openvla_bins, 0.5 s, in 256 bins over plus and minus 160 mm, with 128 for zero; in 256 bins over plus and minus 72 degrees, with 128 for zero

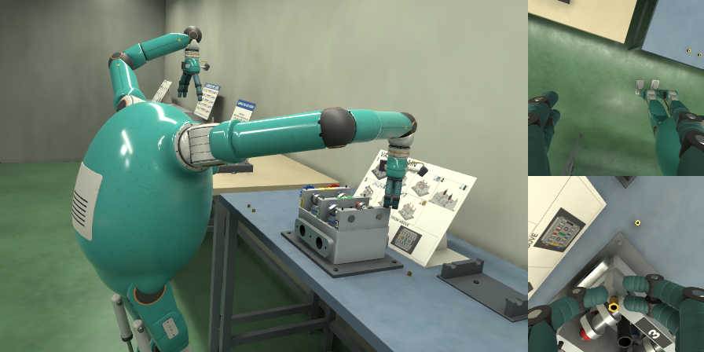R 361 89 1276, -7 97 24, -30 21 -93, 14, tips 0 -17 130, 12 15 131, -12 15 130. L -297 -326 1815, -7 97 24, 61 23 -76, 126, tips 0 75 145, 12 -74 147, -12 -74 147. Base. Camera 1400, 7 -97 -24

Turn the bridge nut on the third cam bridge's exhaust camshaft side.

114 123 143 128 128 128 26 128 128 128 128 128 128 128 127 128 128 128 128 128 128 128 255 128 128 128 128 128 128 128 128 128 128 128 128
